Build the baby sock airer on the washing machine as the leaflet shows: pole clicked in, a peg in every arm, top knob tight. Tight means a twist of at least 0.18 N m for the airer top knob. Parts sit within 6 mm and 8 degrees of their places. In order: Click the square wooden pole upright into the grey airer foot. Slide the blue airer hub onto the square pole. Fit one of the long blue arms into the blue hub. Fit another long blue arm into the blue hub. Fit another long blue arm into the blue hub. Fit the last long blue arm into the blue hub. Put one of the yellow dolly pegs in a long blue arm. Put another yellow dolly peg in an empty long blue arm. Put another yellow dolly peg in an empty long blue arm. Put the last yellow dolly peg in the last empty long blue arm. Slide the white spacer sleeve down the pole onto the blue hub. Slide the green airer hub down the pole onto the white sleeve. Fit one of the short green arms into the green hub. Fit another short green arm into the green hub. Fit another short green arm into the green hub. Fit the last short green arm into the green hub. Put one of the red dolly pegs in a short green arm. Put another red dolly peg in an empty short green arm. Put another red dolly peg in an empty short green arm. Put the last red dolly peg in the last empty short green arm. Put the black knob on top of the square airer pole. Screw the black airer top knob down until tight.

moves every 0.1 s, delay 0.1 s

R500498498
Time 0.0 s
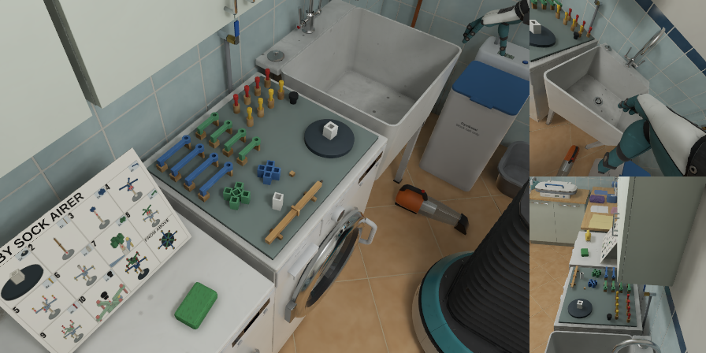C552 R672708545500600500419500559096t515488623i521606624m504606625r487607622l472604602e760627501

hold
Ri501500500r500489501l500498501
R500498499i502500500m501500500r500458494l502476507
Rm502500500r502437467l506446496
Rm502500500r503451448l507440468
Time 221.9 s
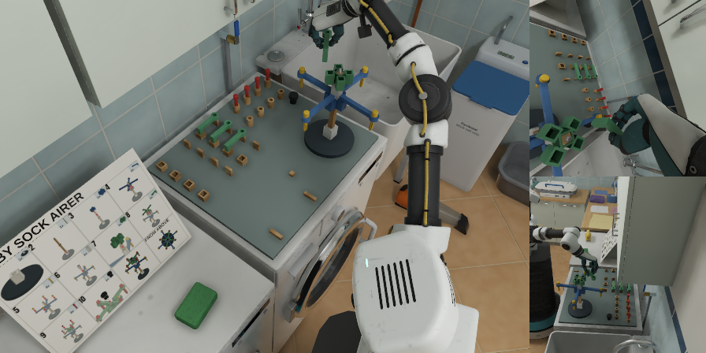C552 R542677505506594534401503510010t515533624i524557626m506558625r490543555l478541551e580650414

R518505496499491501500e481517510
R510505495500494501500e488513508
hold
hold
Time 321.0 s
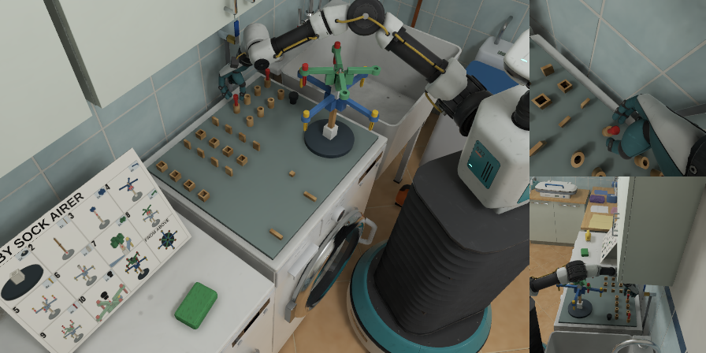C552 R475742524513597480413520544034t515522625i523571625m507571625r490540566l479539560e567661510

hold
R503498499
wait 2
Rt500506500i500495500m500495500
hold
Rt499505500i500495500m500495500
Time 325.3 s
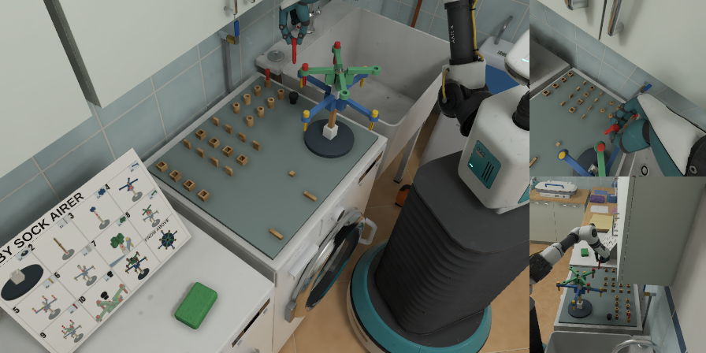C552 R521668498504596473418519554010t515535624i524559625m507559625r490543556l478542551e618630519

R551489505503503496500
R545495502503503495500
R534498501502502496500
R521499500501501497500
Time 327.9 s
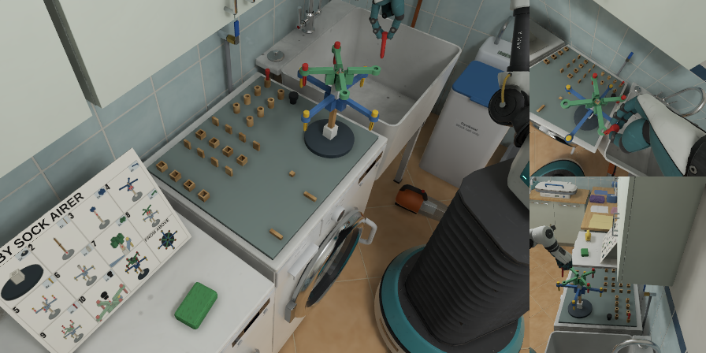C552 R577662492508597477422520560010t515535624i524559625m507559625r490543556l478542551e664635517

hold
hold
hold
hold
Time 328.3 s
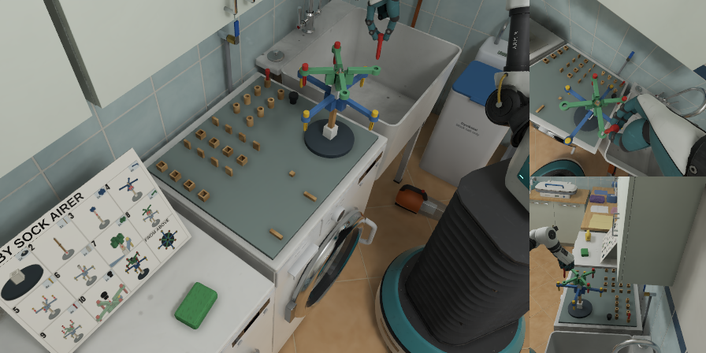C552 R574663493509597477423521560010t515535625i524559625m507559625r490543556l478542551e664634516

R502498499
hold
hold
hold
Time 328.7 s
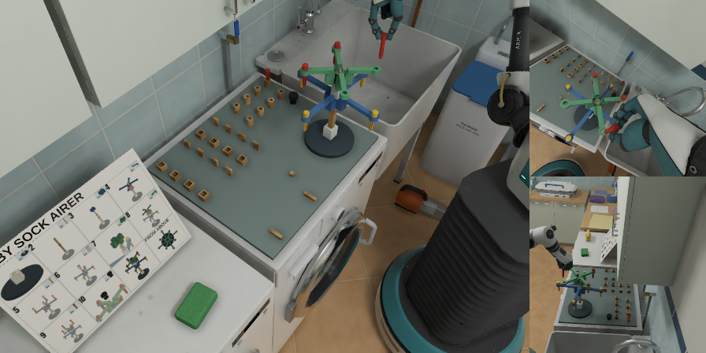C552 R575663492508597477423521560010t515535625i524559625m507559625r490543556l478542551e664634516

hold
R501498498500504501500
R501499499501508502500
R502502499501512503500
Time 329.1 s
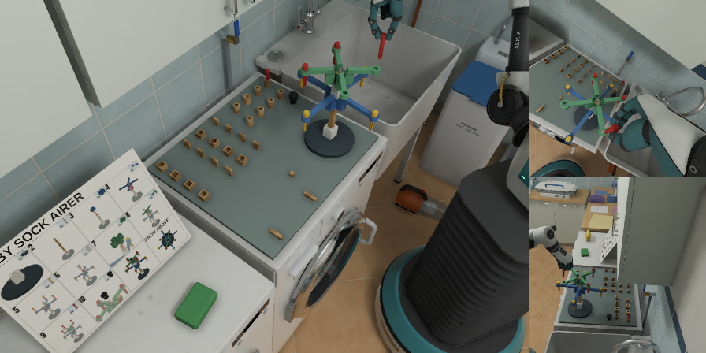C552 R575663492508597477424521561010t515535625i524559625m507559625r490543556l478542551e665634516

R502504499501515504500
R503507499502516504500
R503509498502515504500
R502508497502512503500
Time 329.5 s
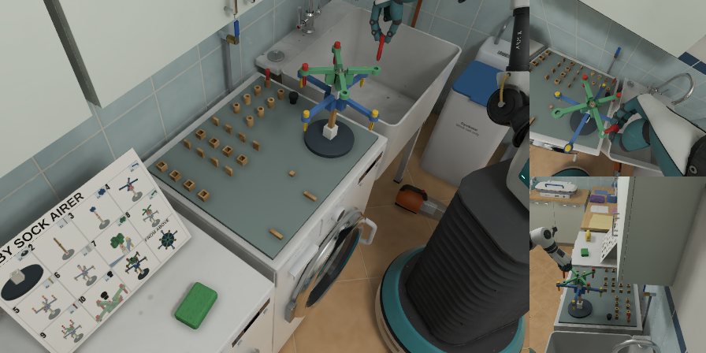C552 R575665493499598478436516575010t515535625i524559625m507559625r490543556l478542551e666634516

R502507497502508502500
R501503498501504501500
hold
hold
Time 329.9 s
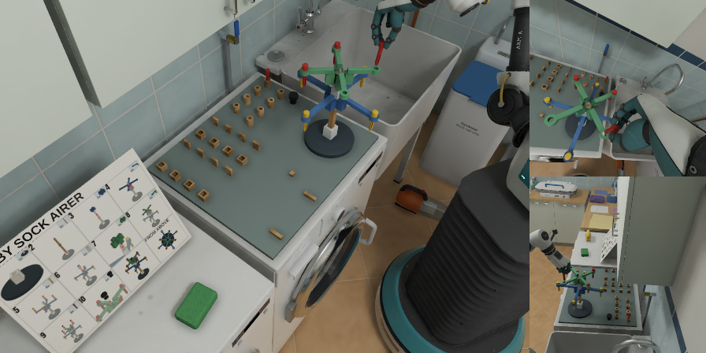C552 R576668492493598481445512583010t515535625i524559625m507559625r490543556l478542551e666634516

hold
R500500499500500498500
R500502499499500497500
R500504499
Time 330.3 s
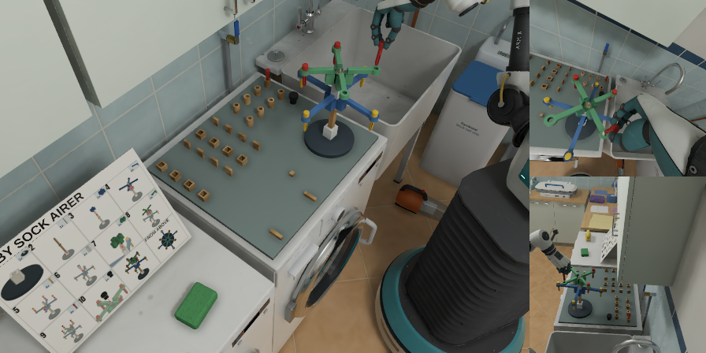C552 R576669492494598480446513583010t515535625i524559625m507559625r490543556l478542551e665634516

R500504499
R500505499
R501504498
R501504498
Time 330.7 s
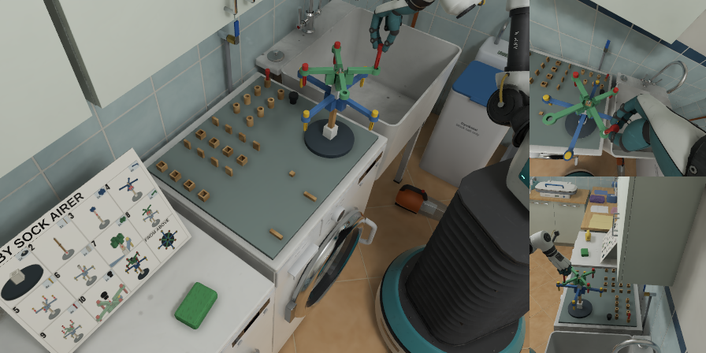C552 R576671492495598479446515583010t515535625i524559625m507559625r490543556l478542551e664636518

R501504498
hold
hold
hold
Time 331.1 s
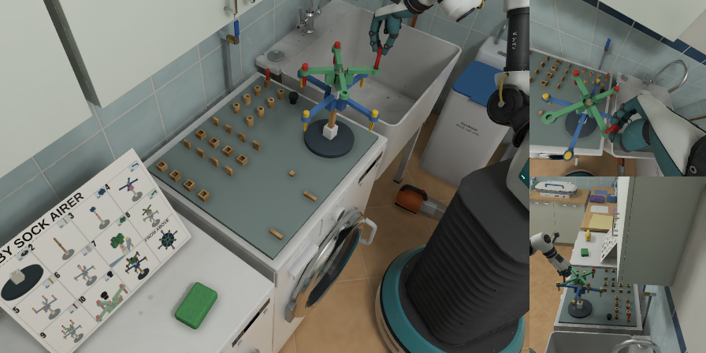C552 R576673492495598479446515583010t515535625i524559625m507559625r490543556l478542551e663638520

R501505499
R500513499
R500518499
R500519499
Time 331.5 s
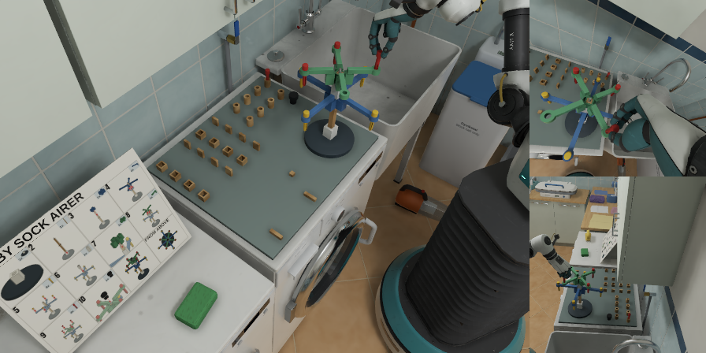C552 R576677492495598479446515583010t515535625i524559625m507559625r490543556l478542551e661641523

R501517498
R501513497
R501509497500501500500
R500506498
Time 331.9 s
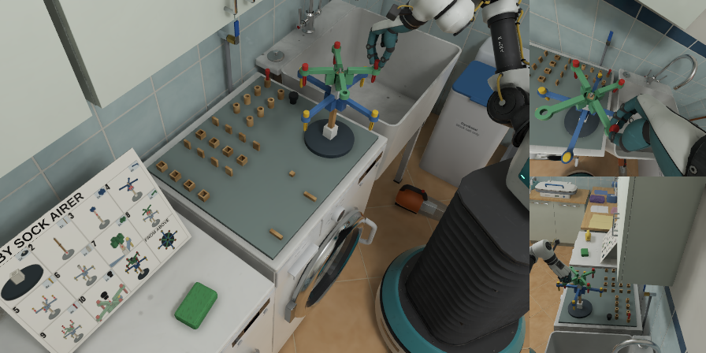C552 R576684492495598479446515583010t515535625i524559625m507559625r490543556l478542551e655652531

R500503498500500500500
hold
hold
hold
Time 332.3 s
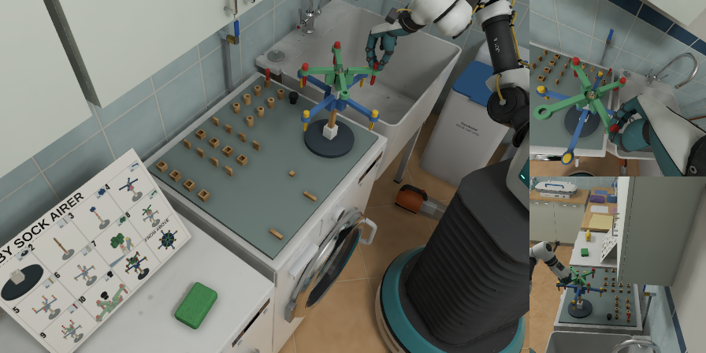C552 R576685492495598479446515583010t515535625i524559625m507559625r490543556l478542551e652656533

R501497498t500506498i499497499m500498499
Rt500499500i500499500m500499500
Rt500498500i500502500m500502500
R500495499t500496500i500504500m500504500
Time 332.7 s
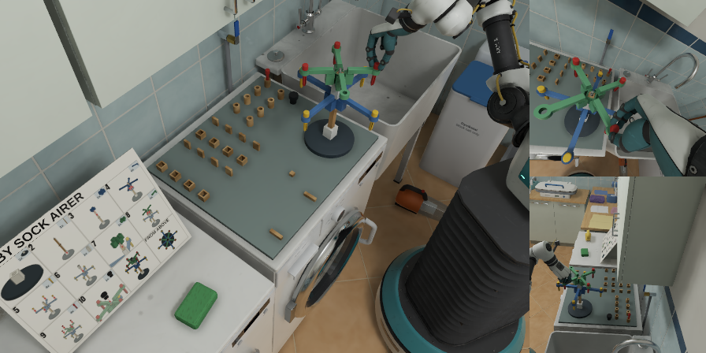C552 R576685492495598479446515583012t515533625i524559626m507560625r490543556l478542551e652656533

R500489499t500490500i500511500m500511500r500499502l500499501
R498483499500499500500t500489500i500511500m500511500r500497503l500499503
R486482501499494500500t500493500i500507500m500506500r500498506l500499503
R471485504499489500500m500502500r500499504l501499506
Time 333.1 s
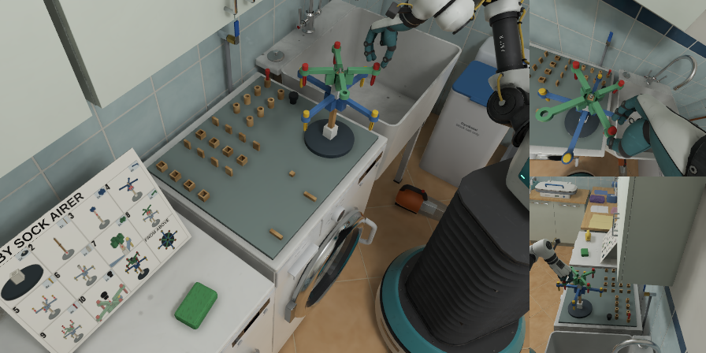C552 R575681493495598479445515582033t515523625i524570626m507571625r490541558l478541553e655650530

R456491510498486500500
R448497513498485501500r500500502l501499504
R446503515498485502500r500500502
R447508515499486502500r500500502
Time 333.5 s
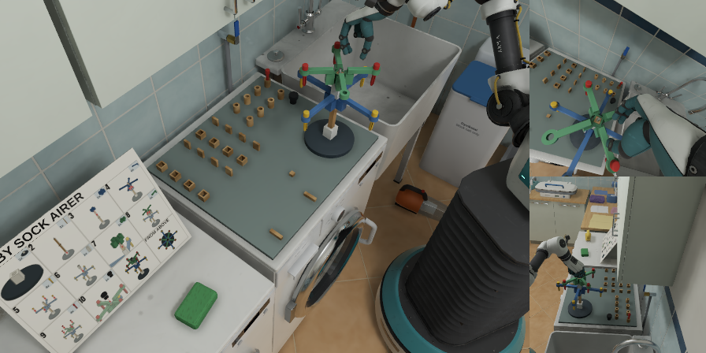C552 R557679497500597476430518569035t515522625i524571626m507571625r490540563l479539559e649646526

R450513515499487503500r500500502
R452519514498487504500r500500502
R454526514498487504500
R457531513499488504500
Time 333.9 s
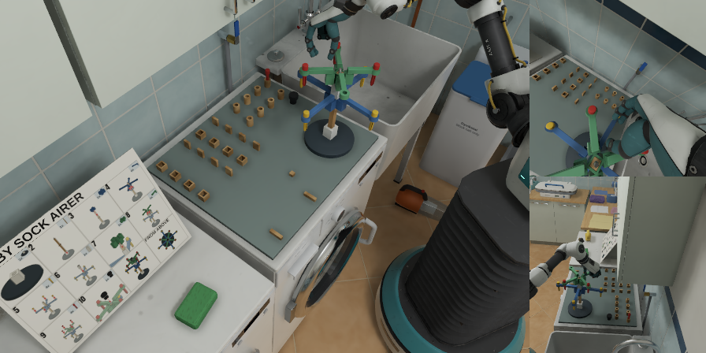C552 R537686503502596473418517554035t515522625i524571626m507571625r490540565l479539559e637646523

R460535511499488504500
R463537511499489505500
R465539513500489505500
R467540517501489506500
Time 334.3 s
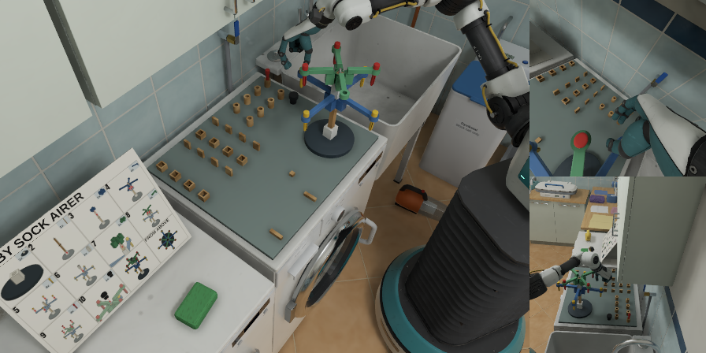C552 R520700508502596472409514540035t515522625i524571626m507571625r490540566l479539559e625650520

R472535522502490506500
R478529528502491507500
R485520536504493507500
R490513543506495507500
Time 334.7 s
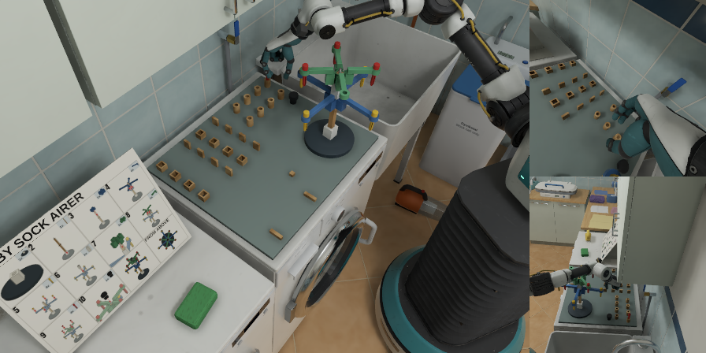C552 R509714517499597475404506527035t515522625i524571626m507571625r490540566l479539559e615655516

R495507549508496507500
R499505552510497507500
R501508551513498507500
R500512548515498507500
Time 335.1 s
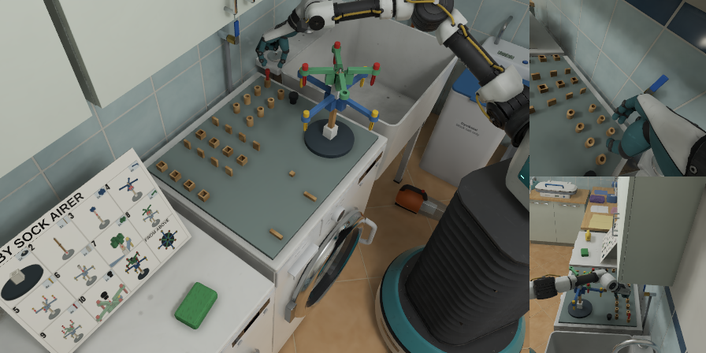C552 R505718538491599486402494521035t515522625i524571626m507571625r490540566l479539559e612661517

R497518539516499507500
R496521530516499506500
R496519517513498504500
R498513508509498503500
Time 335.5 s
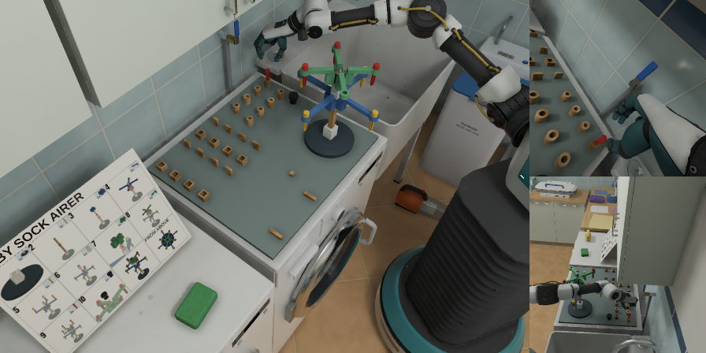C552 R503726555482598506403482516035t515522625i524571626m507571625r490540566l479539559e611668521

R500506501505499502500
hold
hold
R504498498
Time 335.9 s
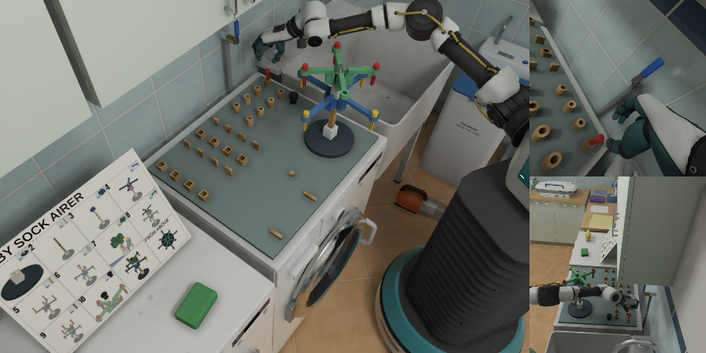C552 R501729556480597512403479514035t515522625i524571626m507571625r490540566l479539559e610671521

hold
R504503498
R504511498
R505519498
R505521497
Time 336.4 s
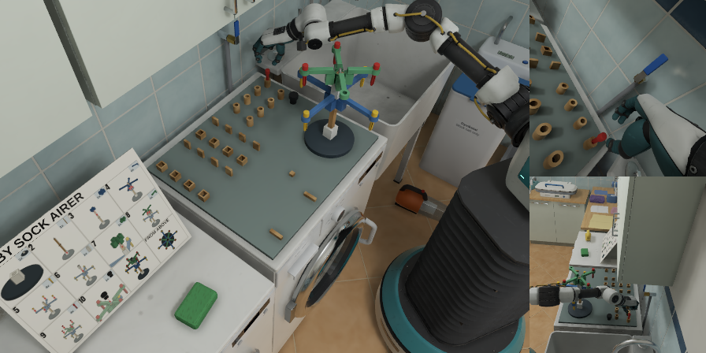C552 R502733557480597512403479514035t515522625i524571626m507571625r490540566l479539559e610672521

R504519497
R504516498
R504511498
hold
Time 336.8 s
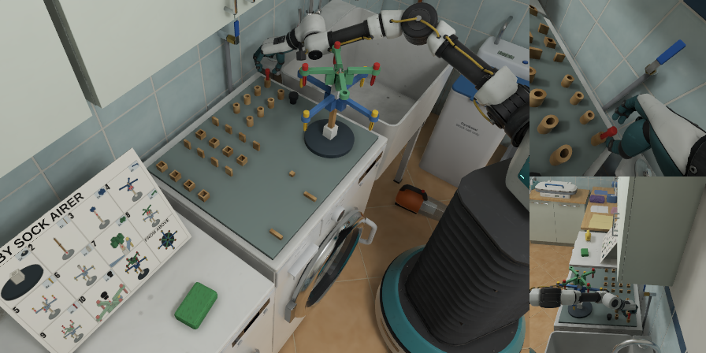C552 R502741557480597512403479514035t515522625i524571626m507571625r490540566l479539559e608675521

hold
hold
hold
Rt500507499i500495500m500495500
hold
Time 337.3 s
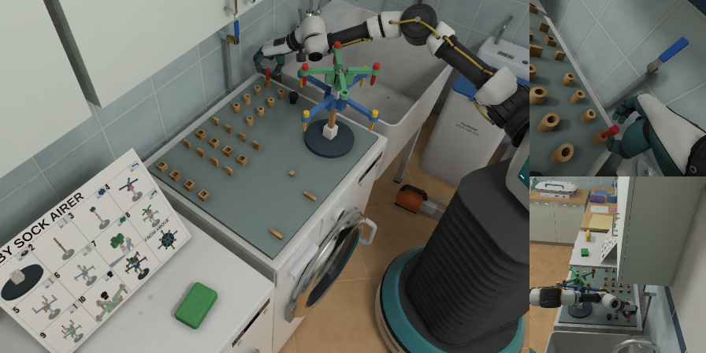C552 R502742557480597512403479514034t515522625i524571626m507571625r490540566l479539559e608675521

Rt500506500i500494500m500495500
Rt500504500i500494500m500495500
Rt500504500i500494500m500495500
Rt500504500i500494500m500495500
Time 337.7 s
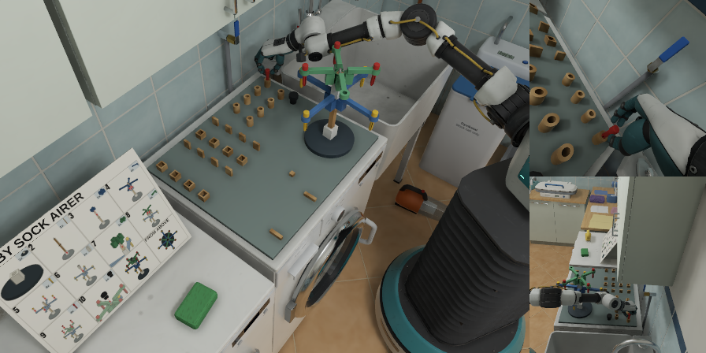C552 R502742557480597512403479514019t515530624i524563626m507564625r490540566l479539559e608675521

Rt500504500i500494500m500495500
Rt500504500i500494500m500495500
Rt500502499i500498499m500499499
Rt501506498i499498499m499498499
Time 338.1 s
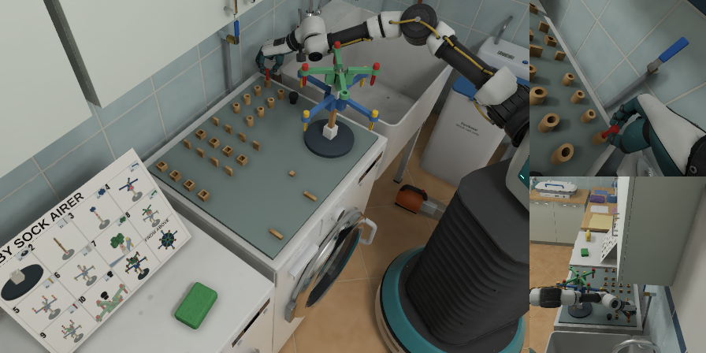C552 R502742557480597512403479514012t515532625i524557626m507559626r490540566l479539559e608675521

Rt501511496i499496498m499497498r500500497l500500498
Rt501512496i499495498m500495498
R504497497t501511497i499494498r500500497l501500497
R504492497i498493498m500495498r500500497
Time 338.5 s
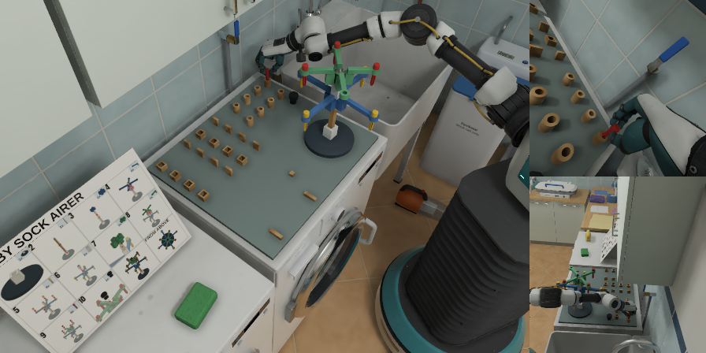C552 R502742557480597512403479514010t515534624i524558626m506559625r490540563l479539557e608675521

R504485498l501501498
R504478498r500500497l500500498
R504474498
R504473497r500501497l500500498
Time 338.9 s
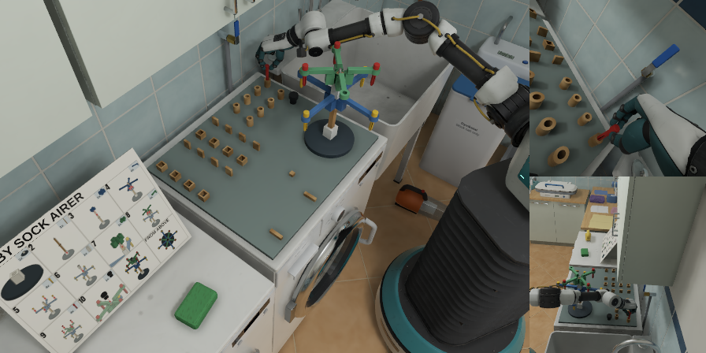C552 R502736557480597512403479514010t515534624i524557626m506559625r490540560l479539555e609674522

R504477497
R504486497
Rr499501498l500501498
R503497498
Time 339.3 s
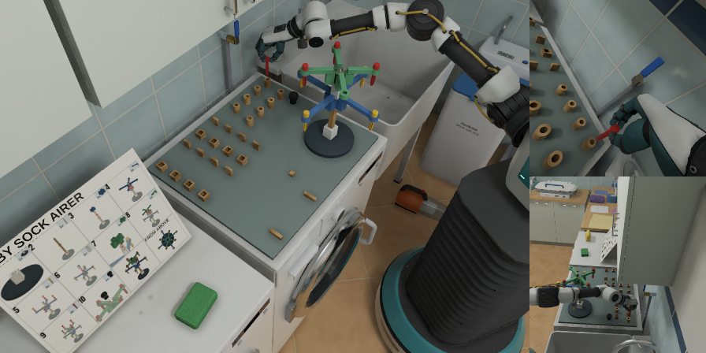C552 R502729556480597512403479514010t515534624i524557626m506559625r490541558l479540553e611671522

hold
Rr500502499l500501499
hold
hold
R505491495499498501500
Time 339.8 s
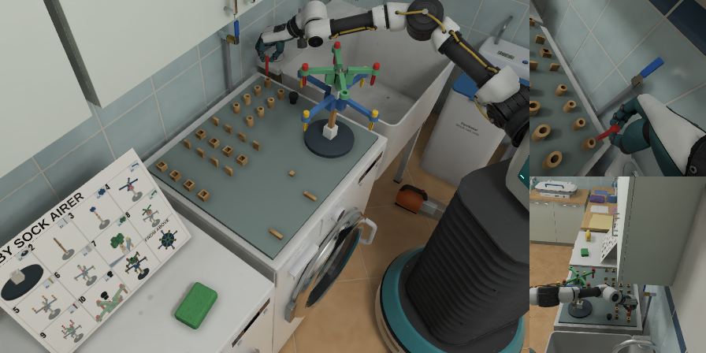C552 R502729556480597512403479514010t515534624i524557626m506559625r490543555l478541551e611671522

R507483492497496502500
R508472482494492503500
R509467471493488504500
R508465460493486504500
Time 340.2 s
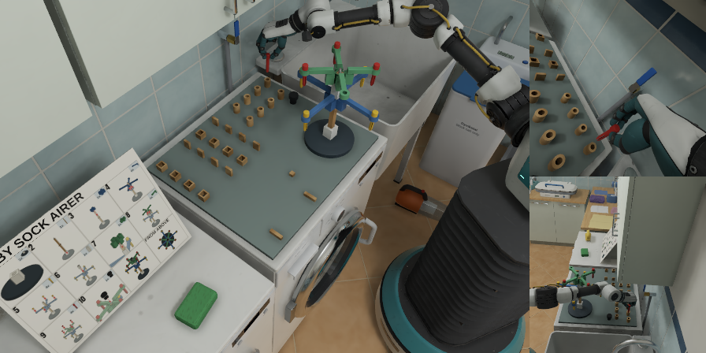C552 R503722552477597505403476507010t515534624i524557626m506559625r490543555l478541551e614670524

R507469454493486503500
R507472450494486503500
R507476448495487503500
R508478448496487503500
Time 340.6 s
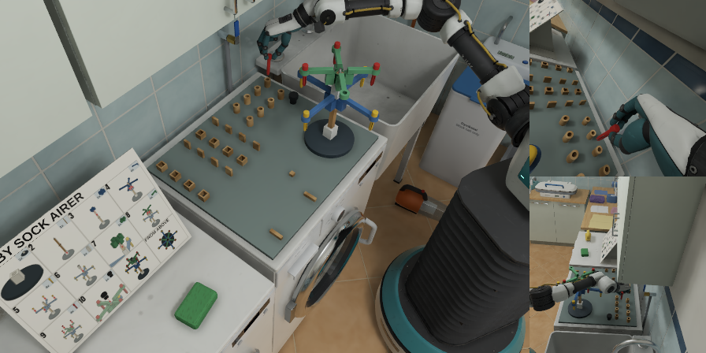C552 R504710533472596492405471491010t515534624i524557626m506559625r490543555l478541551e619666526

R509477449497488503500
R511473450498490503500
R513469452499491502500
R515466455500492501500
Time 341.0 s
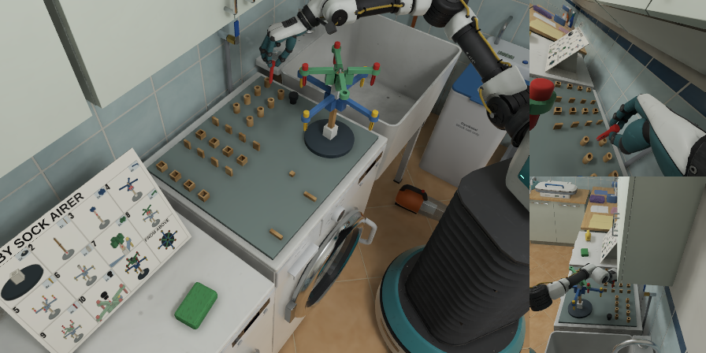C552 R506700513470594484408467477010t515534624i524557626m506559625r490543555l478541551e623662527

R517464457502493501500
R520464460502494501500
R523463462502495500500
R527464463503495499500
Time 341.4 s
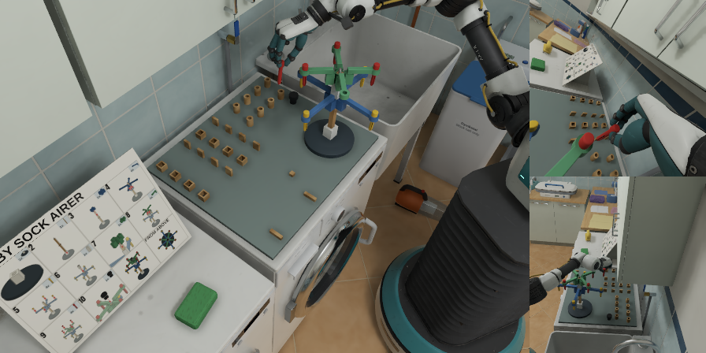C552 R513687496471594484411467468010t515534624i524557626m506559625r490543555l478541551e628653523

R531466463504495499500
R536470465504494499500
R539474468504494498500
R543477470504494497500
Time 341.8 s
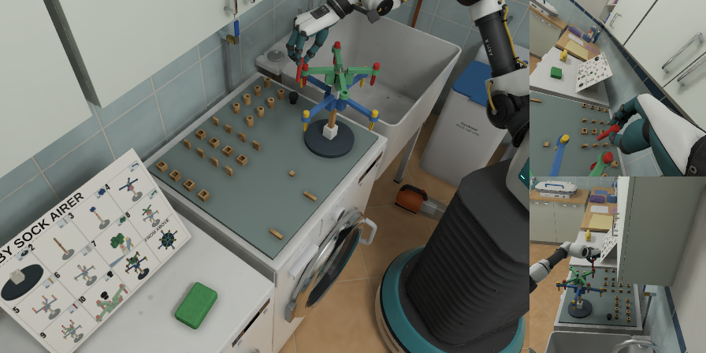C552 R526674482473596488413471460010t515534624i524557626m506559625r490543555l478541551e636643519

R545481471504495497500
R547486473505495497500
R544492476505495496500
R535499482505495496500
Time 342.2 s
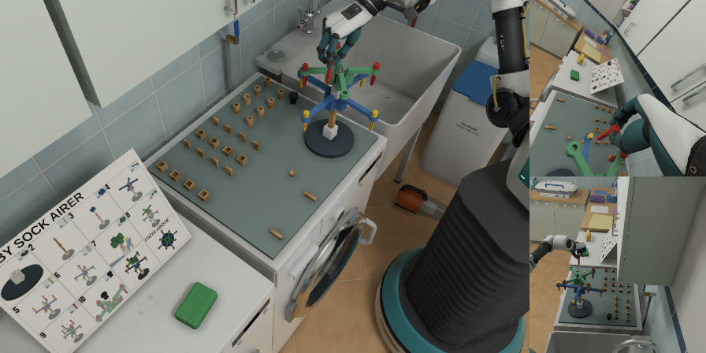C552 R544668471477597493415477452010t515534624i524557626m506559625r490543555l478541551e648636516

R525503488504496497500
R513503494
hold
hold
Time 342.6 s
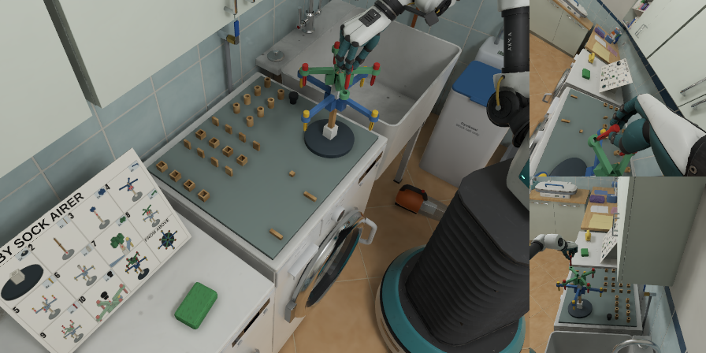C552 R552669468481598497417482447010t515534624i524557626m506559625r490543555l478541551e654633515

hold
hold
R501500499499500500500
R500501499498500500500
R500503500498500500500
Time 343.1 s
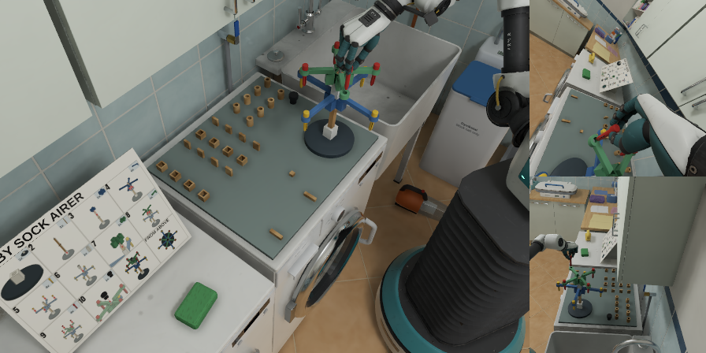C552 R552669468481598496417482448010t515534624i524557626m506559625r490543555l478541551e654634515

R500504500
R501505499
R501504498
R501504498500500500500
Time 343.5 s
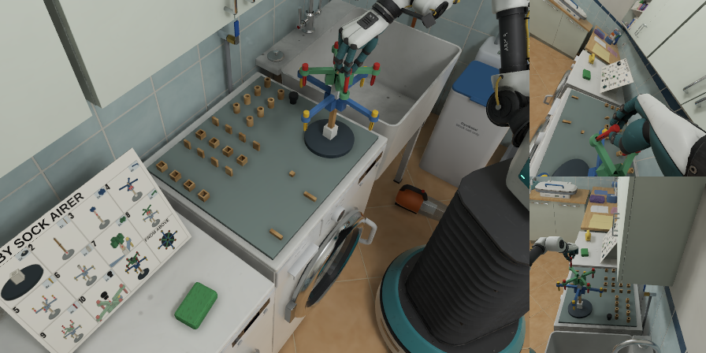C552 R552671468481598494417481448010t515534624i524557626m506559625r490543555l478541551e653637519

R501503499
hold
R501499499
hold
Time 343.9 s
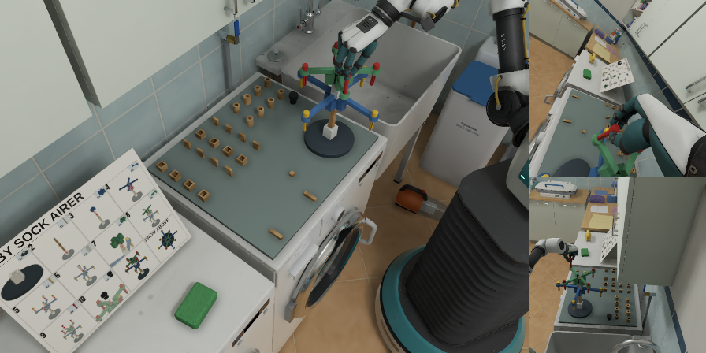C552 R552673468481598494417481448010t515534624i524557626m506559625r490543555l478541551e652640521

hold
R501506499
R501513499
R501518499
R501518499
